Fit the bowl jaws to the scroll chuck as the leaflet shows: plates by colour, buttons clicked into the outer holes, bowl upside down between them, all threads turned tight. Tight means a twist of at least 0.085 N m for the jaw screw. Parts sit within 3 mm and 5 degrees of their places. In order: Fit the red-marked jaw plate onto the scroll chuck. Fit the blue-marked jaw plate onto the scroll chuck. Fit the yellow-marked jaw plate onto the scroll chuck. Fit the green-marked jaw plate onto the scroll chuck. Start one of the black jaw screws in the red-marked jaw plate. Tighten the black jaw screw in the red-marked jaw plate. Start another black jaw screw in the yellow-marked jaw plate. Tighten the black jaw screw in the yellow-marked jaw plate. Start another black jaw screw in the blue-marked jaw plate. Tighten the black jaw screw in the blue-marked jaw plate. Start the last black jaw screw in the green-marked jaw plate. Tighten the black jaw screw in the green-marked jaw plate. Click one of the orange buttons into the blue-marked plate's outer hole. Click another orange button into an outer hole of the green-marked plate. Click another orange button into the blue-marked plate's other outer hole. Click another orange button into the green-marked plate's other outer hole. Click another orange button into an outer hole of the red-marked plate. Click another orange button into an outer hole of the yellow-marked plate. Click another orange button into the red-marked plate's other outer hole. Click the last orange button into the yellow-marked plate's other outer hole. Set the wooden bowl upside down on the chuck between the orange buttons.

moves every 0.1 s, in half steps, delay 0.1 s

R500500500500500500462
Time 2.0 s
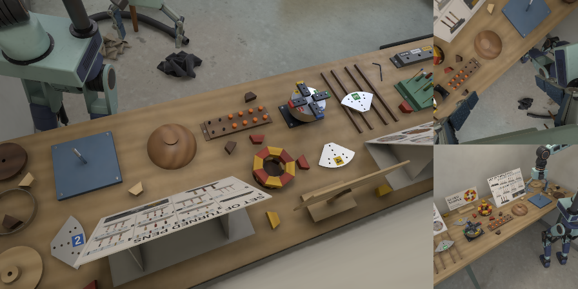C562 R467633396500600500401500513138e382540400

R490504487500498500500
R473508466500496500500
R453514446500494500500
R440520430500492500500
R435522421500492500500
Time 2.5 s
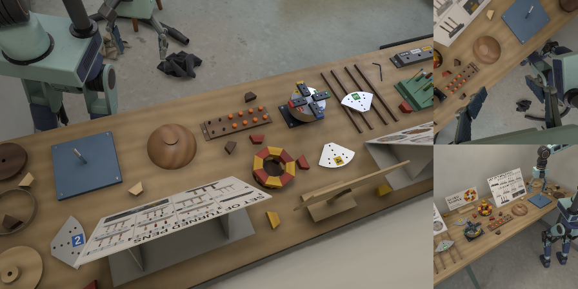C562 R460635387500600500400500509100e379539404

R432522419500492500500
R432520419500490500500
R433520420499490502500
R433522417499492502500
R432522419499492502500
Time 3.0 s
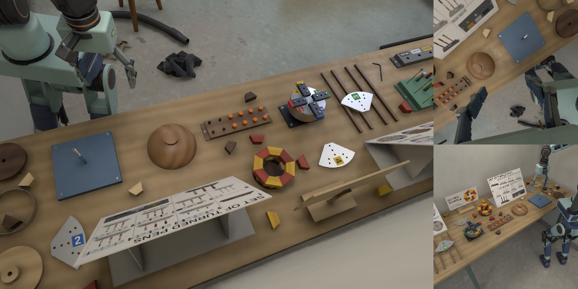C562 R442641365501600501400501500100e374538410

R432522419499490502500
R432522419499490502500
R433524420499492502500
R433522420499492502500
R433522420499490502500
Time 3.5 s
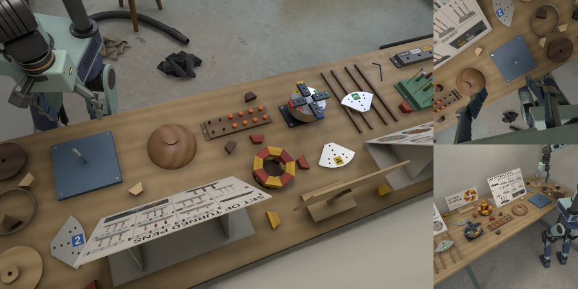C562 R423647342500600501400500492100e372538403

R433522417497490500500
R431522416497492500500
R432522419499492502500
R433522417499492502500
R433522417497492500500
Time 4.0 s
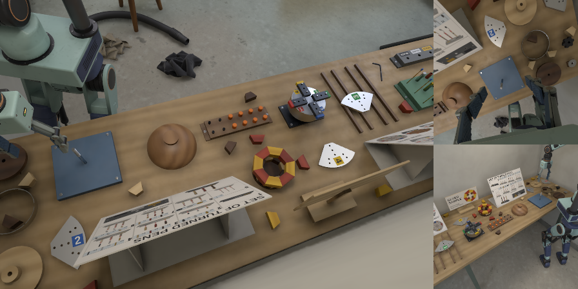C562 R405653320500600501401500483100e369541389

R433522420497490500500
R433522420499490502500
R433524417499490502500
R432524419498492499500
R432522419498492499500e464538442
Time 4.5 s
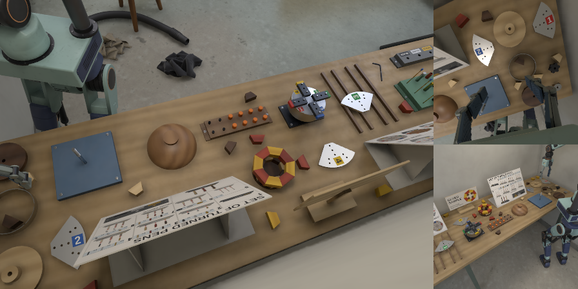C562 R389659300500600501403500475100e362548372

R432522419497492500500e464542442
R434522418499492502500e468544444
R433522420499490502500
R433522420497490500500
R433524417497492500500
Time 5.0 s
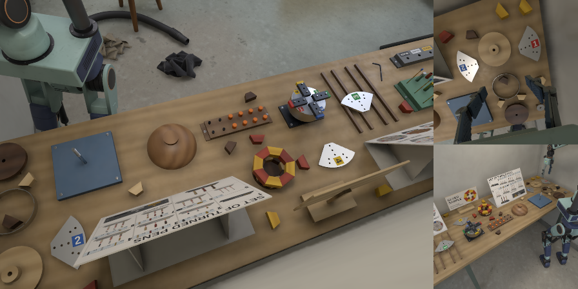C562 R369665275500600501406501466100e353560356

R436526420497492500500
R435534421499490502500
R440548430499492502500
R450566438497494500500
R461580452497496500500
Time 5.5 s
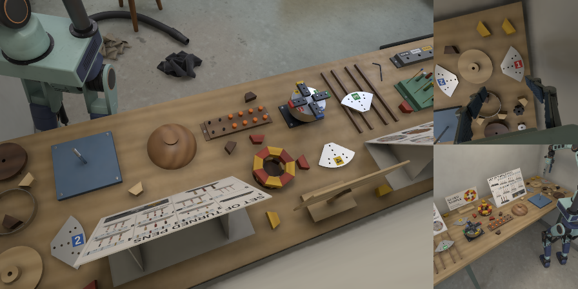C562 R353673256500600501409501459100e347580340

R478584470
R491574483497498500500
R498554493
R501530498
R503510500499500502500
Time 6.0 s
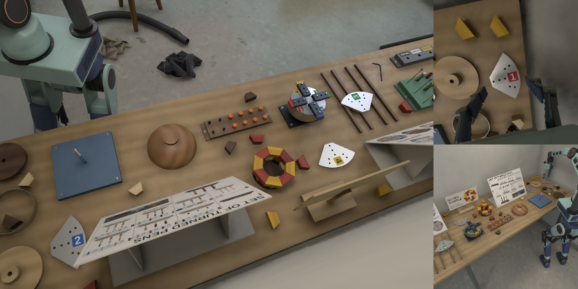C562 R347694249501600501410501457100e345596332

hold
hold
hold
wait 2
R501516498
R501534498
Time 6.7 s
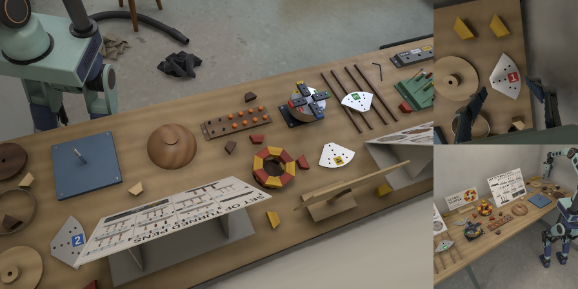C562 R347694249500600500410500457100e346597332

R503544500
R501540498
R501532498
R500524500
R500512500
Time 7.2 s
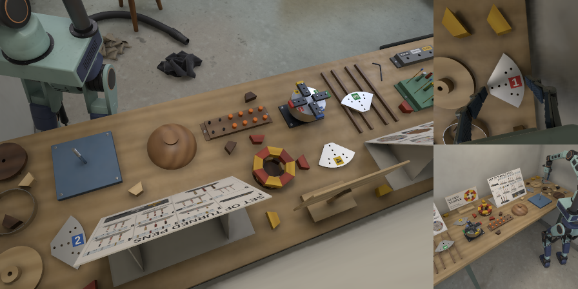C562 R348704248500600500410500457100e346602330

hold
hold
R500500500500500500475
hold
hold
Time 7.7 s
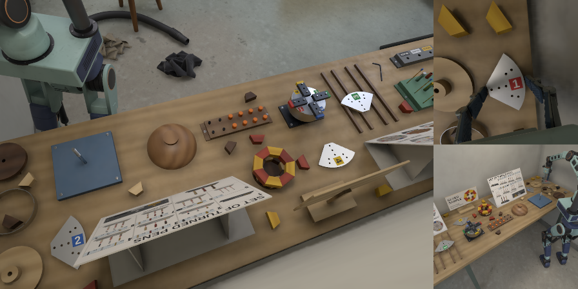C562 R348705248500600500410500457096e346603330

hold
hold
hold
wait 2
R500474500
R500446500
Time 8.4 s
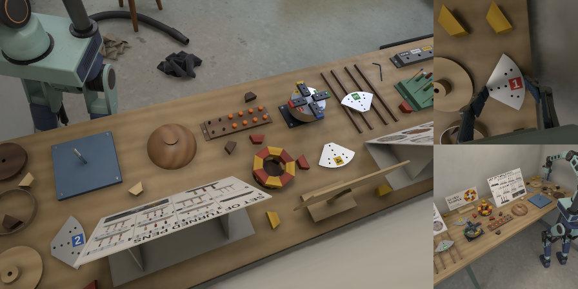C562 R348705248500600500410500457091e346603330

R502414501
R508400506
R519396515500502500500
R533404526500506500500e505432532
R550418539500508500500
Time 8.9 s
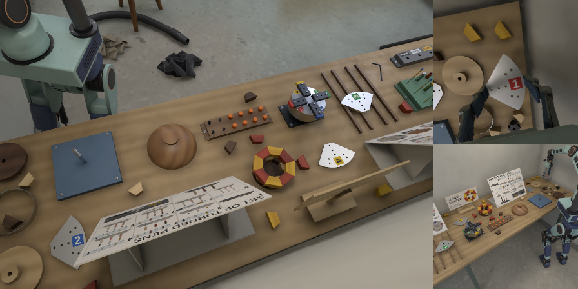C562 R349684250500600499410500457091e347590335

R563436552503510500500
R576458559503510500500
R579478562501510498500
R581490566501512498500
R582496567501512498500
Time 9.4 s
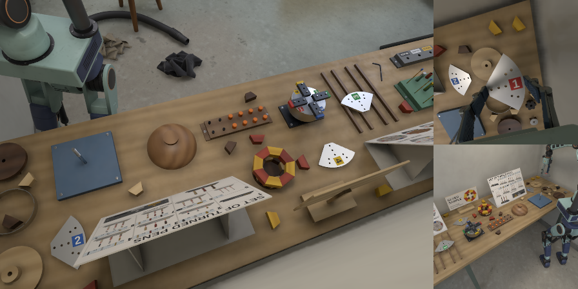C562 R367669264500600499406499466091e352570346

R584498565502512501500
R585498566502512501500
R584498565501512498500
R586498565501512498500
R588498559501512498500
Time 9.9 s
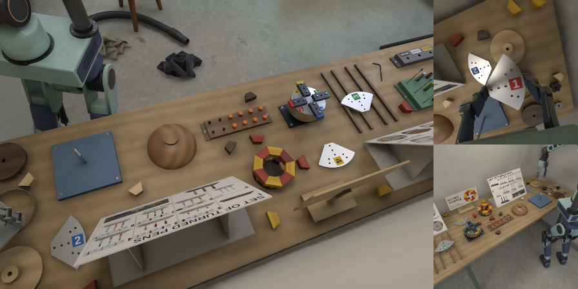C562 R389669282500600499403500477091e362559356

R592498554500512500500
R592500551500512500500
R594498548501512498500
R599498542501512498500
R597500538500512500500
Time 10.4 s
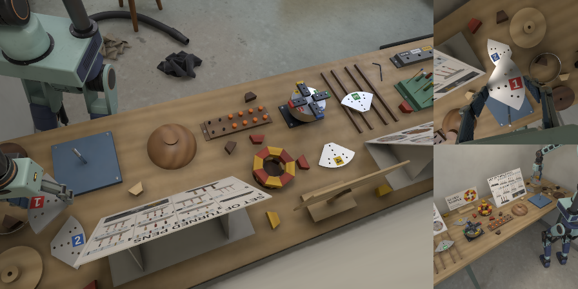C562 R414669297500600499401500489091e373555361

R601500536500512500500
R600500535501512498500
R601498533501512498500e543514493
R601498533500512500500e546516496
R603498534498512499500
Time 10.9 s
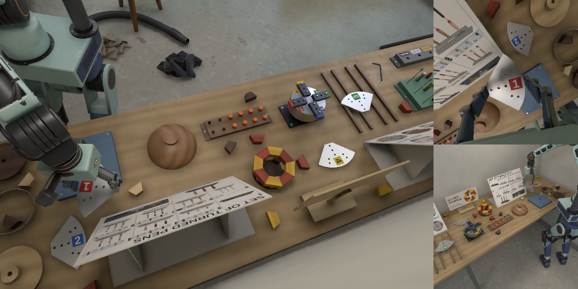C562 R441669307500600500400500500091e386557361

R600500535498510499500
R594500533500510497500
R582500528501510498500
R562498521500508500500
R543498513500506500500
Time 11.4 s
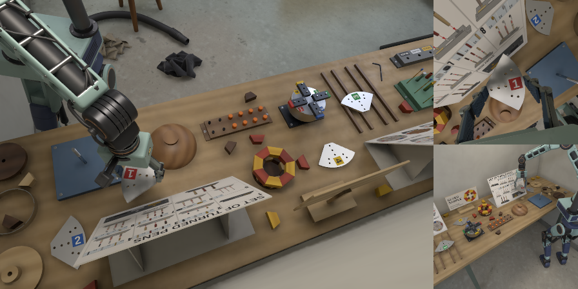C562 R466669316500600500401500511091e401563361

R519498508
hold
hold
R500498500
hold
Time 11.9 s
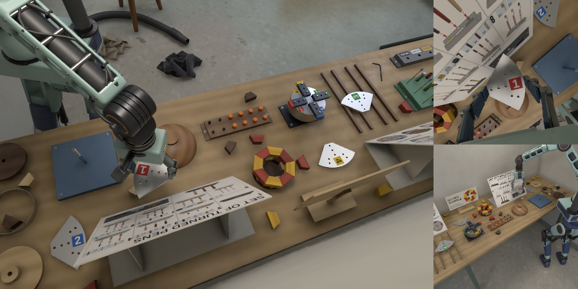C562 R472669318500600500401500513091e404564362

B500502503
B499507507
B498512512
B497516518
B496520523
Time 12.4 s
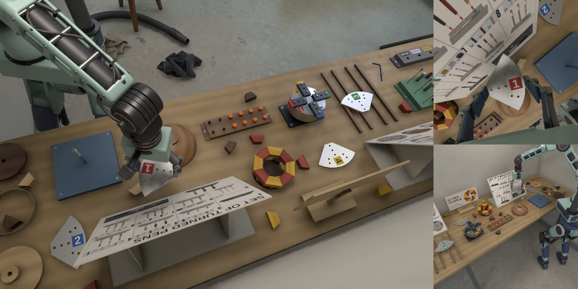C562 R477669320500600500401500511091e408564362

B495524527
B495528530
B494531534
B493534537
B493535539
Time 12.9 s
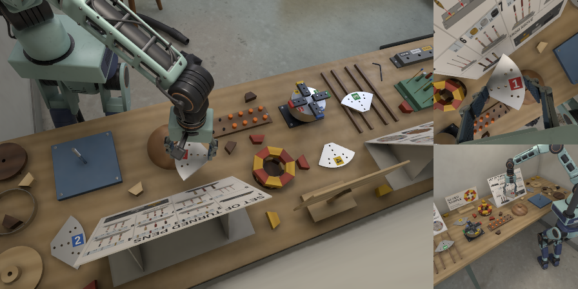C562 R500669333500600500400500501091e428564368

B493536540
B493537541
B492537541
B492537541
B493536540
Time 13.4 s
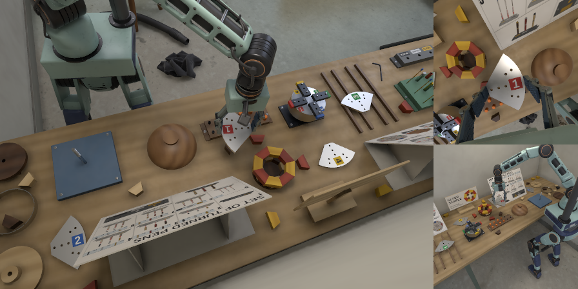C562 R532669356500600500401500486091e455564380

B494534538
B494531535
B494528532
B495525528
B496522524
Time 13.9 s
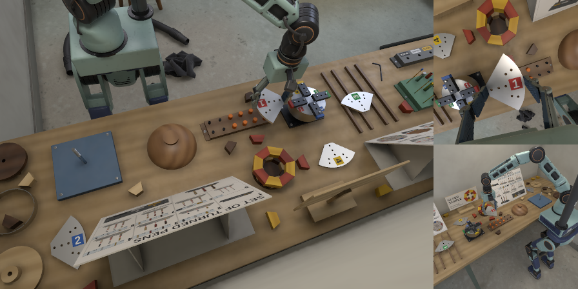C562 R558669382500600500404500472091e478564395

B497518520
B498513514
B498509509
B499504504
hold
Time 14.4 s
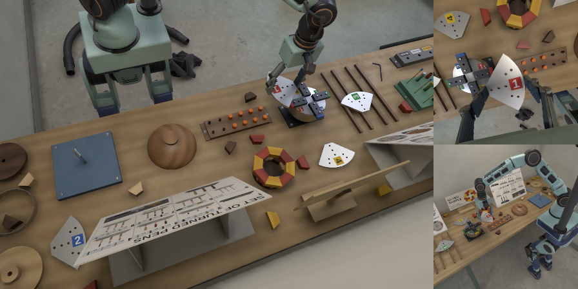C562 R569669395500600500406500466091e489564403

hold
hold
hold
hold
hold
R519506494
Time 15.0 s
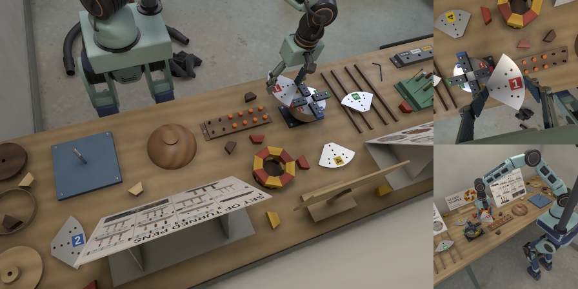C562 R569669396500600500406500466091e489564403

R541512488
R556518483
R558520483
R541524488
R517524494
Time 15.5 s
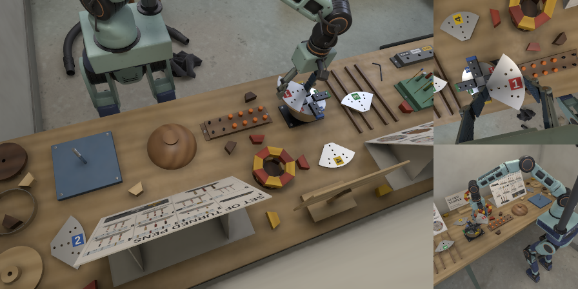C562 R580672393499600501406499465091e498575401

R504514498
R500502500499500498500
hold
hold
hold
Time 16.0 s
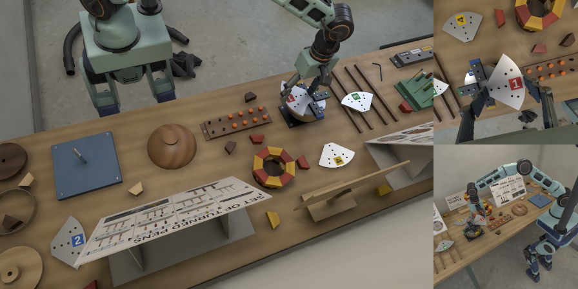C562 R582676392500600500406500465091e500577401

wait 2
R504512498
R507522497501500502500
R505524498
R502516499
R500512500
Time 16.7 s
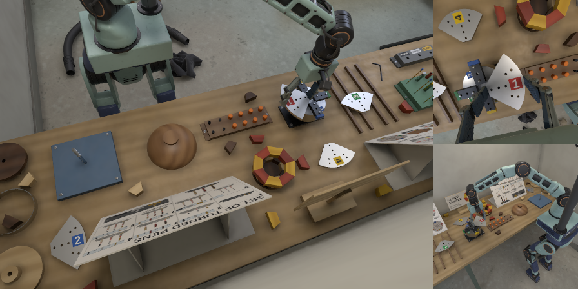C562 R583680391499600501406499465091e502580401

R500510500
R500506500
hold
hold
R500502500500500500513
hold
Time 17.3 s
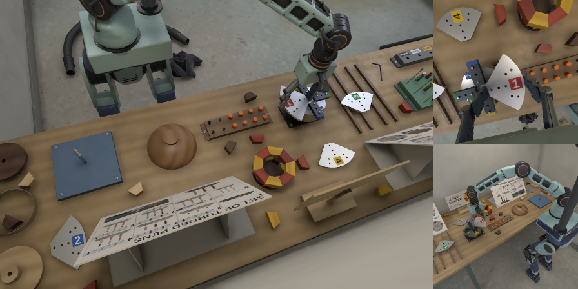C562 R583682391500600500406500465091e502581400

R500500500
hold
hold
hold
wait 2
R497474499
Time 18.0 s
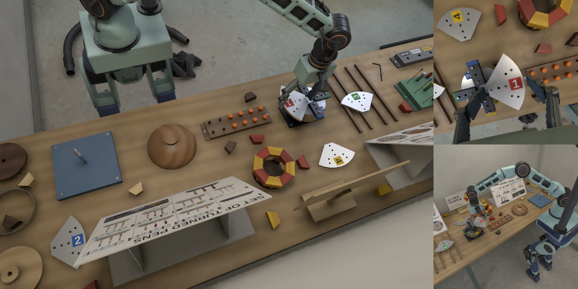C562 R583682391500600500406500465104e502581400

R489450494
R456450480
R423470466500500500496
R408486456
R403496454500500500500
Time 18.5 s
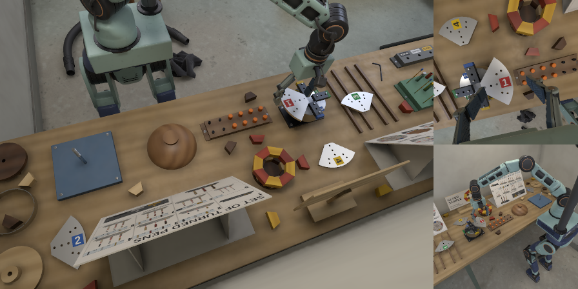C562 R575673387500600500406500465104e494571399

R401500455
R401500455
R403500454e437464487
R403500454e438468489
R401500455e440470494
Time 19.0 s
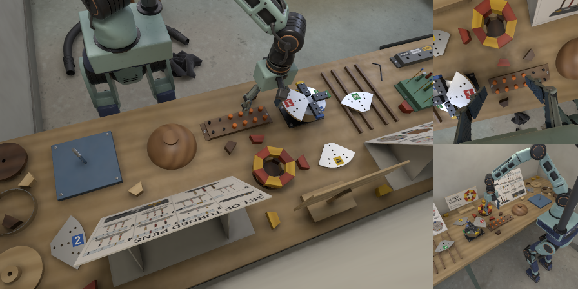C562 R548673375501600500406501465100e475557396

R402498457
R403498456
R403500454
R399502456
R401500455
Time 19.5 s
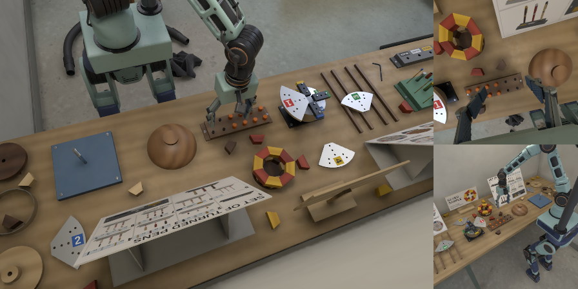C562 R521673362501600500406501465100e459550396

R403498456
R401500455
R401500455
R403500454
R403500454
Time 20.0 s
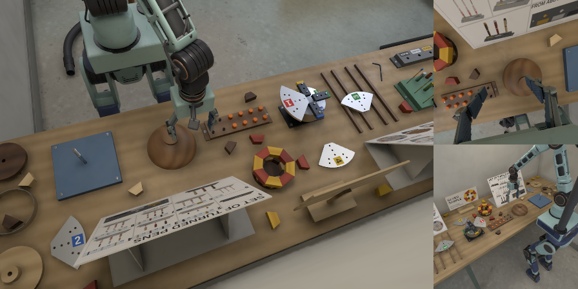C562 R495673350501600500406501465100e447546397

R401500455
R402500457
R401500455
R403500454
R404500453
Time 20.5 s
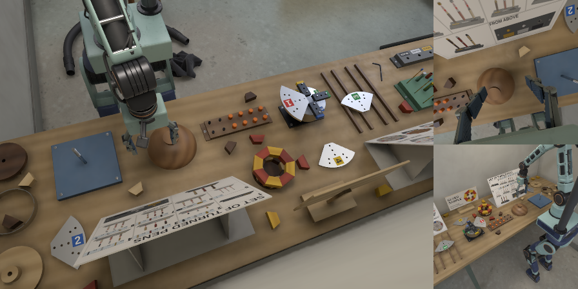C562 R468673337501600500406500465100e437545396

R405500444
R410500437
R416502430e464520459
R422502425
R428500418
